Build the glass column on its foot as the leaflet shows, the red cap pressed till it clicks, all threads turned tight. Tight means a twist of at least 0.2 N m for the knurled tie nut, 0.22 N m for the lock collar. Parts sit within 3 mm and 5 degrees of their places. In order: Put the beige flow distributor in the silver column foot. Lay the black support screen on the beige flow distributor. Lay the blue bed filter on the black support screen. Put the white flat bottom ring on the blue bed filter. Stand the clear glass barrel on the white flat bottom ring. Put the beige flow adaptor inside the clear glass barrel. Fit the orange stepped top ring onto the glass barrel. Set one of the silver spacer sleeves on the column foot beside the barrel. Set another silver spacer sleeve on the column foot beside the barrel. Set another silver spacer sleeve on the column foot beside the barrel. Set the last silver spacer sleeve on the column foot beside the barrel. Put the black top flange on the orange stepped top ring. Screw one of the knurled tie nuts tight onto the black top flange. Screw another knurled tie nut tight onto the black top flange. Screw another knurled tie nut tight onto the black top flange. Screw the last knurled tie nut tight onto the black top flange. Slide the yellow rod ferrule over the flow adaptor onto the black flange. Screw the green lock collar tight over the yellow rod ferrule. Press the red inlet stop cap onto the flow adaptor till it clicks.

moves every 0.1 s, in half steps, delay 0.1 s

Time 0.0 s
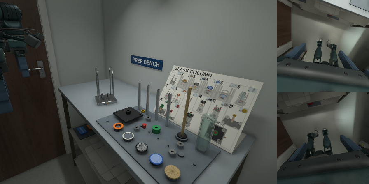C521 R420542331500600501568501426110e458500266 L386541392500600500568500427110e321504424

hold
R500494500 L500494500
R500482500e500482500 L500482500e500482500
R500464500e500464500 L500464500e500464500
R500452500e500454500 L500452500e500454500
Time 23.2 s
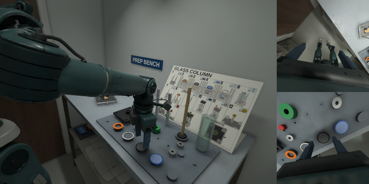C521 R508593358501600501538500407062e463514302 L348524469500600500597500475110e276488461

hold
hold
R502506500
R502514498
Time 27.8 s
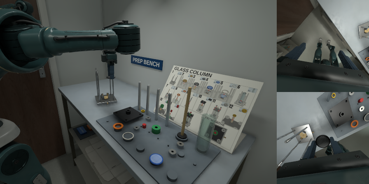C521 R464554444500600501537501407046e492503373 L348524469500600500597500475110e276488461

R455472592
R453482592
R459494581e461482581
R466502569
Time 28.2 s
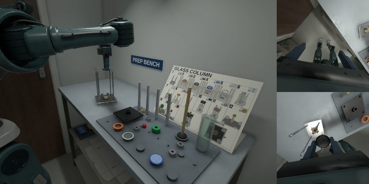C521 R454548463500600500537500407046e485499394 L348524469500600500597500475110e276488461

R478504549
R485504529
R494502512
R498502504
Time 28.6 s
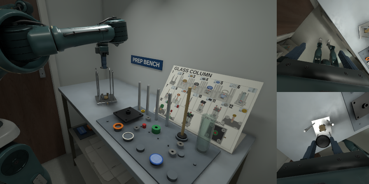C521 R448548474500600501537501407046e479497405 L348524469500600500597500475110e276488461

hold
R500500500
R500500500
R500508500500498500500
R500522500
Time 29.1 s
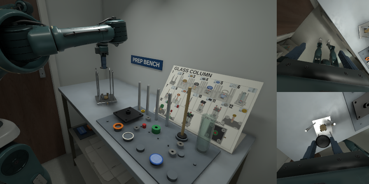C521 R448549475500600501537501407046e479497405 L348524469500600500597500475110e276488461

R500546498
R500566498
R500588500
R500600500
